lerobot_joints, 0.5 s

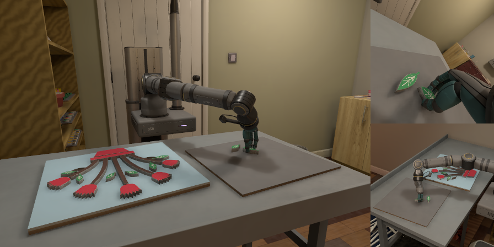R joints 4 89 80 42 -44 82 -90, 518 262 24, 0 0 -100, -55 84 0, 20, tips 13 23 105, 18 55 105, 3 56 105. Torso joints 524. Base. Camera 1211 -233 329, -92 32 -24, 33 94 -2
{"j1.pos": 4.0, "j2.pos": 89.4, "j3.pos": 79.6, "j4.pos": 42.5, "j5.pos": -44.4, "j6.pos": 82.0, "j7.pos": -90.4, "grip.pos": 24, "thumb_x.pos": 12.7, "thumb_y.pos": 23.2, "thumb_z.pos": 104.7, "index_x.pos": 17.5, "index_y.pos": 55.0, "index_z.pos": 105.5, "middle_x.pos": 3.5, "middle_y.pos": 55.7, "middle_z.pos": 105.3, "t1.pos": 523.7, "forward.pos": 0.0, "left.pos": 0.0, "turn_left.pos": 0.0}

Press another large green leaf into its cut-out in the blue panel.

{"j1.pos": 10.0, "j2.pos": 85.3, "j3.pos": 80.3, "j4.pos": 51.6, "j5.pos": -43.2, "j6.pos": 79.0, "j7.pos": -83.2, "grip.pos": 18, "thumb_x.pos": 12.7, "thumb_y.pos": 25.9, "thumb_z.pos": 104.0, "index_x.pos": 17.5, "index_y.pos": 52.9, "index_z.pos": 104.8, "middle_x.pos": 3.5, "middle_y.pos": 54.6, "middle_z.pos": 104.7, "t1.pos": 523.6, "forward.pos": 0.1, "left.pos": 0.0, "turn_left.pos": 0.0}
